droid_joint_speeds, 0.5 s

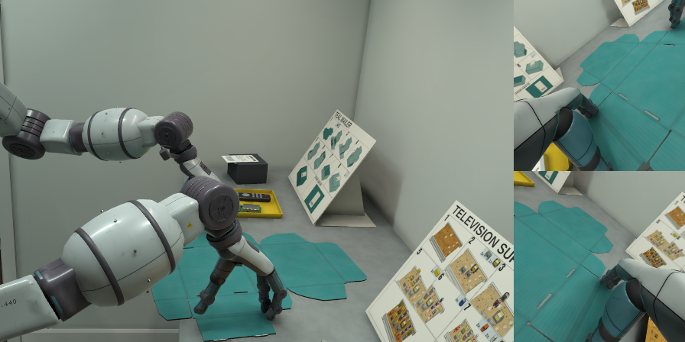R joints 36 24 -20 97 25 -85 15, 704 -220 854, -17 -1 -98, 98 11 -17, 119, tips 21 -14 152, 30 130 154, 7 131 155. L joints 41 35 -33 98 36 -77 17, 696 212 852, -16 5 -99, -95 27 17, 119, tips 21 14 152, 30 -130 153, 6 -130 155. Torso joints 544. Base. Camera 461 -1100 1439, 27 91 -31, 96 -26 8

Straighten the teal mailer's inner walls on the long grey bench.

[-0.25, 0.05, 0.06, 0.35, -0.13, -0.13, 0.26, 0.00, 0.000, 0.000, 0.000, 0.000, 0.000, 0.000, -0.003, -0.002, -0.001, 0.00, 0.00, 0.00, 0.00, 0.00, 0.00, 0.00, 0.00, 0.000, 0.000, 0.000, 0.000, 0.000, 0.000, 0.001, -0.002, -0.001, 0.000, 0.000, 0.000, 0.000]
